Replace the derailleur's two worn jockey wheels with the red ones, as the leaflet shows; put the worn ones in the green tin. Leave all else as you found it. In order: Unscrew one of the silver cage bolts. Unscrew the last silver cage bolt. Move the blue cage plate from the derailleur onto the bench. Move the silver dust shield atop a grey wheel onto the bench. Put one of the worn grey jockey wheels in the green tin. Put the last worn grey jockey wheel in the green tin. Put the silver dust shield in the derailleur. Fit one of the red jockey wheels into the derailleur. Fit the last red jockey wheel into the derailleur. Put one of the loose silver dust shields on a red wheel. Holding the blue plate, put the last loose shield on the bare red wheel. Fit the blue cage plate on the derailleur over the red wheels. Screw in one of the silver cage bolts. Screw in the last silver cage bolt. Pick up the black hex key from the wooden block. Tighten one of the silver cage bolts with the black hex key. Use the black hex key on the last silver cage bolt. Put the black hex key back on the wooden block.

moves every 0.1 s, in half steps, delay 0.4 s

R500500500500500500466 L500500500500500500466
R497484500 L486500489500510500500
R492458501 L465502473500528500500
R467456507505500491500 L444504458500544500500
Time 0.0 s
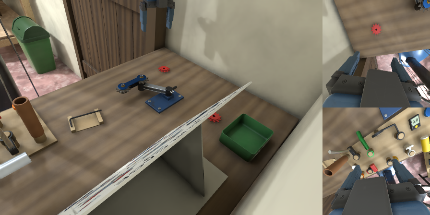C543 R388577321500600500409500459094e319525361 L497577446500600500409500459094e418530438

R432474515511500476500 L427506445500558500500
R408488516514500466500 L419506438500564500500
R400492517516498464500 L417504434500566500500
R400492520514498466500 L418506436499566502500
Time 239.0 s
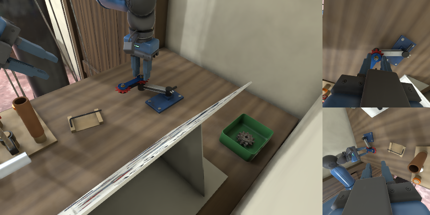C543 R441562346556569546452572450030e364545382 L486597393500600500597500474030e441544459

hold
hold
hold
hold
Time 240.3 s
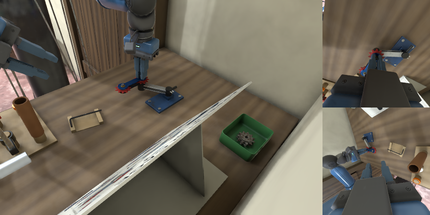C543 R441562346556569546452572450030e364545382 L486597393500600500579500438007e441544458

L500500500500616500500
L500500500500616500500
L500500500500616500500
L500500500500616500500
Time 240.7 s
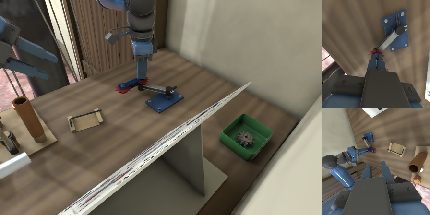C543 R441562346556569546452572450030e364545382 L486597393500600500501500400007e441544459

L500500500500616500500
L500500500500616500500
L500500500500616500500
L500500500500616500500
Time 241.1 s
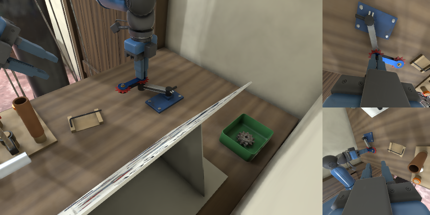C543 R441562346556569546452572450030e364545382 L486597393500600500423500436007e441544459

L500498500500610500500
L500498500500568500500
L500498500500522500500
L500498500500504500500
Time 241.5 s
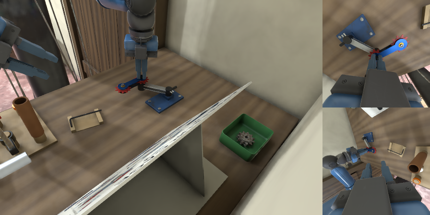C543 R441562346556569546452572450030e364545382 L486597393500600500402500519008e441544459

hold
hold
hold
hold
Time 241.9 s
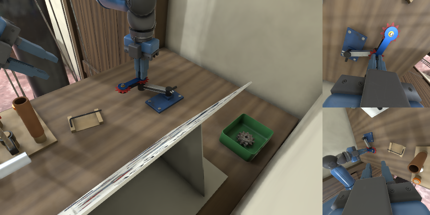C543 R441562346556569546452572450030e364545382 L486597393500600500412500548007e441544459

hold
L500500500
hold
hold
hold
L500500500500500500519
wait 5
R500500500500500500515 L500498500500500500504
R503512505490492500500 L500486503
